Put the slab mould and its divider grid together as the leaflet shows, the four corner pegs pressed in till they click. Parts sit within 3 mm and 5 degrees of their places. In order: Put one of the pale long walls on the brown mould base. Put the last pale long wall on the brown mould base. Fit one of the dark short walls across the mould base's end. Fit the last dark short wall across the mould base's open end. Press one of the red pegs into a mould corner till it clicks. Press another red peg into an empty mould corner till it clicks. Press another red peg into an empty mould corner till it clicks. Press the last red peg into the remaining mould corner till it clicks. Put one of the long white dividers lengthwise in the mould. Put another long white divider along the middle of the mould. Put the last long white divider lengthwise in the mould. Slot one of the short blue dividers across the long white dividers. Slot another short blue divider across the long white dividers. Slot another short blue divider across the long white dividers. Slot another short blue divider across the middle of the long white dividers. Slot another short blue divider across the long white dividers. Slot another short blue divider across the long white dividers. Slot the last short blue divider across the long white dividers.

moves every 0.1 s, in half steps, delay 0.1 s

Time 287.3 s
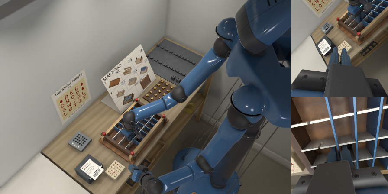C552 R479886467500600500559500581016e551811497 L483835398453557567583555512010e577826397

R500494500
R500474500
R501452502
R503438516500502500500
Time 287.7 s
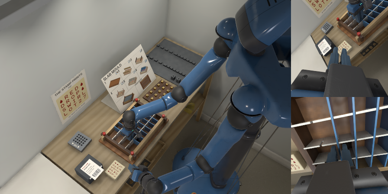C552 R479880467499600500559500581016e552811498 L483835398453557567583555512010e577826397

R506438536501508502500
R511460568501516502500
R515486596501520502500
R515500606503522503500
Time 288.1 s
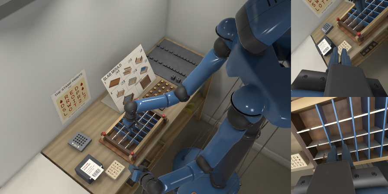C552 R481871481498600501567501574016e558817505 L483835398453557568583555512010e577826397

R515502608504524502500
R517500607504524502500
R517500604504524502500
R517500604504524502500
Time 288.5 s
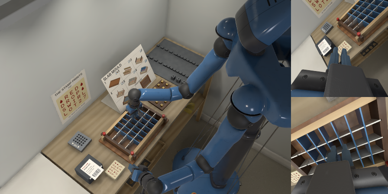C552 R485871505496600503580501560016e566822514 L483835398453557567583555512010e577826397

R518500606504524502500
R524500607504524502500
R530500604504524502500
R536500602506524501500
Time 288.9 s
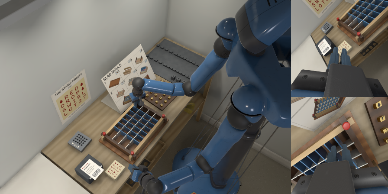C552 R491871528496600506590501545016e572825521 L483835398453557567583555512010e577826397

R539500600506526501500
R545498597506526501500
R552500594506526501500
R558500589506526501500
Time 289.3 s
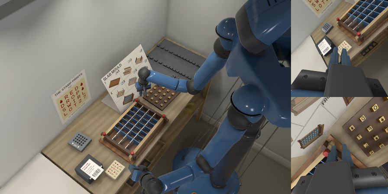C552 R501871550497599511597500526016e579827525 L483835398453557567583555512010e577826397

R563500585506526501500
R571500582506526501500
R575500578506526501500
R580498571506526501500
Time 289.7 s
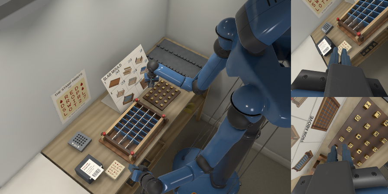C552 R514871566498599514600501508016e586828526 L483835398453557567583555512010e577826397

R584498566504524499500
R589500560504524499500
R592500554506524498500
R594500550506524498500
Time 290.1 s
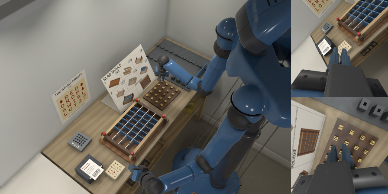C552 R537871581502598518599501487016e598830524 L483835398453557567583555512010e577826397

R597500548504524499500
R599500541504522499500
R601500537504522499500
R601500537505522496500
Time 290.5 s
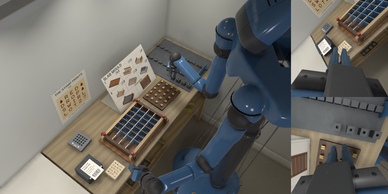C552 R556871589505598519596501472016e603830519 L483835398453557567583555512010e577826397

R601498537505520496500
R601500537504520499500
R601500537503522497500
R601500537505522496500
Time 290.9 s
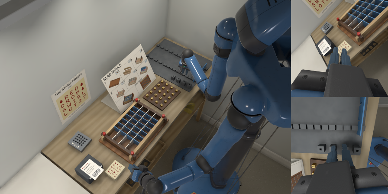C552 R582871598509597520589501454016e606830514 L483835398453557567583555512010e577826397

R600500538505522496500
R587510532503518497500
R568522525503514497500
R540526514502508496500
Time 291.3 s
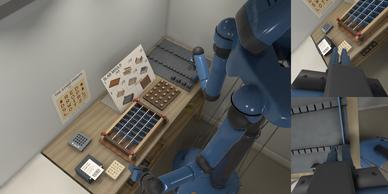C552 R601873604513597521582501442016e604830514 L483835398453557567583555512010e577826397

R515524506
R503514503502502499500
hold
hold
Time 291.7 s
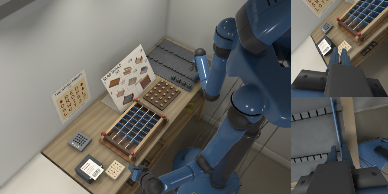C552 R603877605515596522580501441016e604830514 L483835398453557567583555512010e577826397

R500500500
R501502502
R506516508
R511530517
R511540514
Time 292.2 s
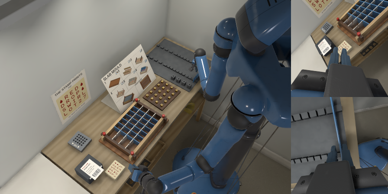C552 R604879606515596522580501441016e604830515 L483835398453557567583555512010e577826397

R508546509
R502536506
R501522502
R500510500
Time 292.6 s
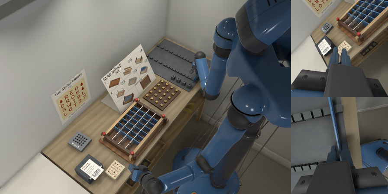C552 R605888609515597521580501441016e604830516 L483835398453557567583555512010e577826397

R502502499499500498500
R500498500
hold
R500500500500498500484
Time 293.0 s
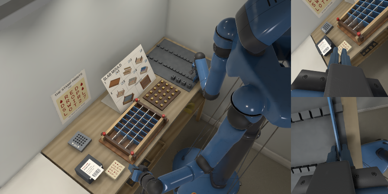C552 R605888608516596521580500441016e604830517 L483835398453557567583555512010e577826397

hold
hold
hold
hold
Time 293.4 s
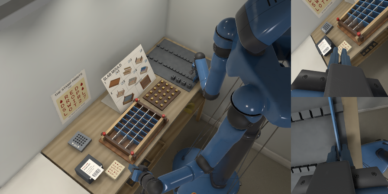C552 R605888608516596521581500441007e604830516 L483835398453557567583555512010e577826397

hold
R500498500
R500482500
R500458500
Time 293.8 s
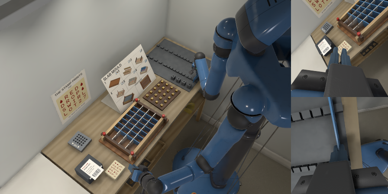C552 R605887608516596521581500441004e604830516 L483835398453557567583555512010e577826397

R499428498
R492410496
R470418485500494500500
R445440473499486498500
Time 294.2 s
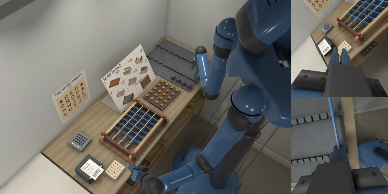C552 R602870607515596522582500443004e604830517 L483835398453557567583555512010e577826397

R423468459499482498500
R410490452499480498500
R406500450499478498500
R406502450500478500500
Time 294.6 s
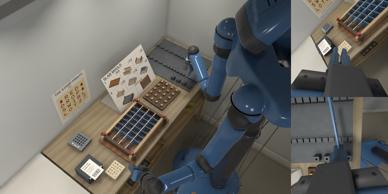C552 R583865597514596524590498456004e606830513 L483835398453557567583555512010e577826397

R406500450500478500500
R406500450500478500500
R404502451500478500500
R403502449499478498500
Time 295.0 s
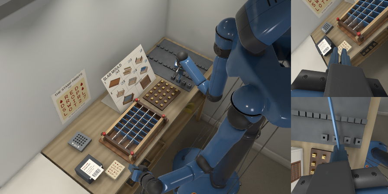C552 R563865587511596527596497471004e608830514 L483835398453557567583555512010e577826397

R405500448499476498500
R407500444500476500500
R410502442500478500500
R412502438500478500500
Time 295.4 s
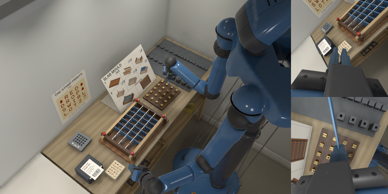C552 R542865575508595529599495488004e604830519 L483835398453557567583555512010e577826397

R415500435499476498500
R417500431499476498500
R418500427500476500500
R423500423500474500500
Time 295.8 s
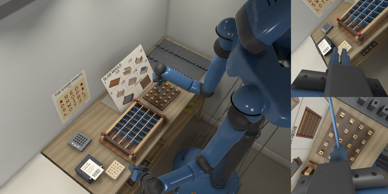C552 R523865560504595530600494506004e596830522 L483835398453557567583555512010e577826397

R426500421500474500500
R431500417500476500500
R434500414499476498500
R437500412500476497500
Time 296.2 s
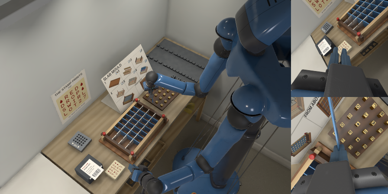C552 R508865542499595531597493525004e586829520 L483835398453557567583555512010e577826397

R443500410502476499500
R446500407500476500500
R451500404500476500500
R455500403500476500500
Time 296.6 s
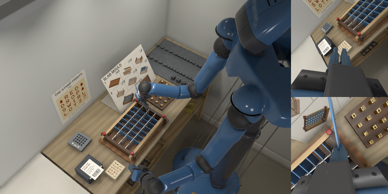C552 R495865522495595532591491542004e576826515 L483835398453557567583555512010e577826397

R460498402500476500500
R463498399500476500500
R466500399502476499500
R467500401502476499500
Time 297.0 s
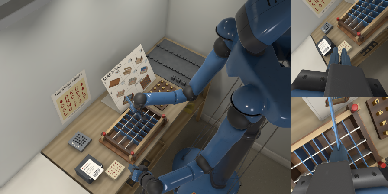C552 R486865500490594532581490557004e567822507 L483835398453557567583555512010e577826397

R466498399500476500500
R467498398500478500500
R467498398501478502500
R467500401501478502500
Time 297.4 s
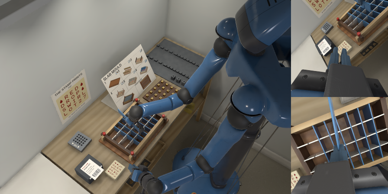C552 R478865477484594531570489571004e558815496 L483835398453557567583555512010e577826397

R472502410500478500500
R474506423500482500500
R483516450500488500500
R491520476
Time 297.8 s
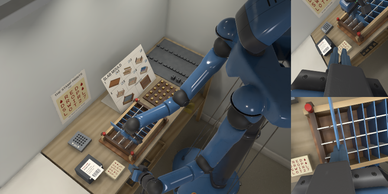C552 R473868461481594530560487579003e551806486 L483835398453557567583555512010e577826397

R497516493498498501500
R500506500
hold
R501500502
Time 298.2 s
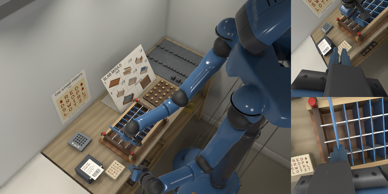C552 R472870460480594529559488580004e551806486 L483835398453557567583555512010e577826397

hold
hold
R502502499
R502506499
R502508499
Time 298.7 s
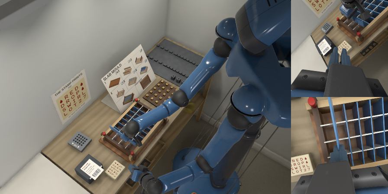C552 R472870460480594529559488580004e551806486 L483835398453557567583555512010e577826397

R502508499
R503506497
R503504497
R502504499499500498500
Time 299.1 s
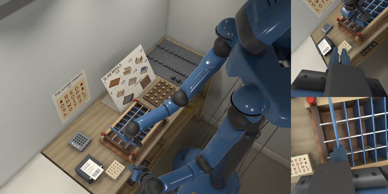C552 R473872459480594529559488580004e551805485 L483835398453557567583555512010e577826397

R500504500496500495500
R498504501496500495500
R501506502496500495500
R501506502496500495500
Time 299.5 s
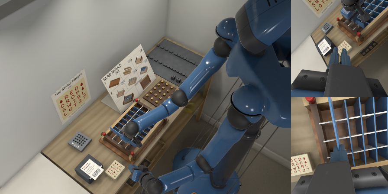C552 R473873459483595527559488580004e550805486 L483835398453557567583555512010e577826397

R498504501496500495500
R498502501
R500500500
hold
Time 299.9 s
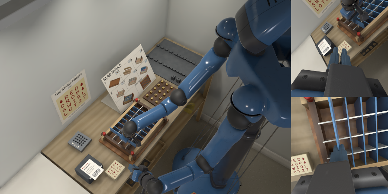C552 R473874459485596525559488580004e548804486 L483835398453557567583555512010e577826397

hold
R500508500
R500516500
R500514500
R500512500
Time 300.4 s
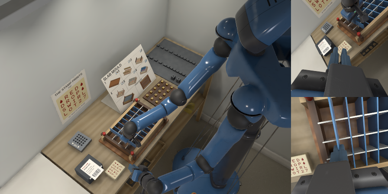C552 R473877459485596525559488580004e548803485 L483835398453557567583555512010e577826397

R501510502
R500506500
R499504498
R499502498
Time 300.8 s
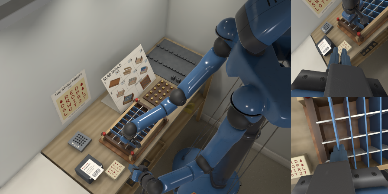C552 R472879459485596525559488580004e547802485 L483835398453557567583555512010e577826397

R497502497
R499502496
R499502496495498504500
R499504498489498509500
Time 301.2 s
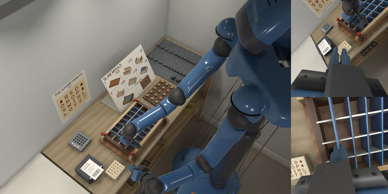C552 R472879459485596525559488580004e546801484 L483835398453557567583555512010e577826397

R500504500485500510500
R500504500486500508500
hold
hold
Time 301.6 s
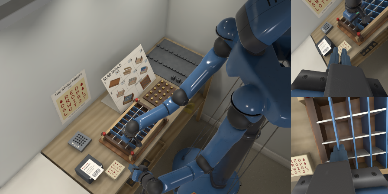C552 R472880459479596516559500581004e552809489 L483835398453557567583555512010e577826397

hold
R502514499
R502524499498498501500
R500520500
